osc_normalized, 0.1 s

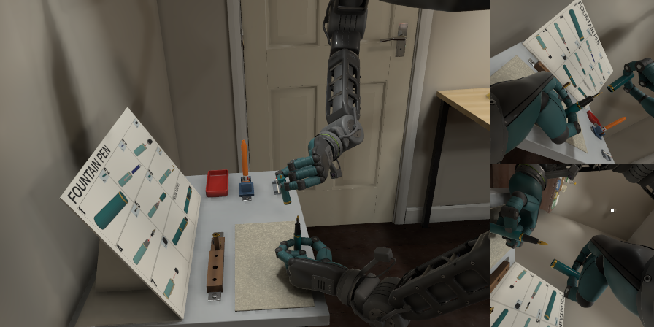R 249 -41 173, 95 25 -19, -21 95 21, 3, tips 17 33 107, 18 57 108, 7 45 63, -10 43 55. L 216 -28 49, 16 -99 0, -99 -16 1, 3, tips 18 -34 106, 18 -58 108, 6 -45 63, -10 -43 56. Base. Camera 309 643 559, 0 -90 -44, -100 3 -6

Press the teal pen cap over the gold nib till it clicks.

[-0.028, 0.032, 0.004, -0.044, -0.079, 0.073, 1.00, 0.000, 0.000, 0.000, 0.000, 0.000, 0.000, 0.000, 0.000, 0.000, 0.000, 0.000, 0.000, 0.000, 0.000, 0.000, 0.000, 0.000, 0.000, 1.00, 0.000, 0.000, 0.000, 0.000, 0.000, 0.000, 0.000, 0.000, 0.000, 0.000, 0.000, 0.000, 0.000, 0.000, 0.000]
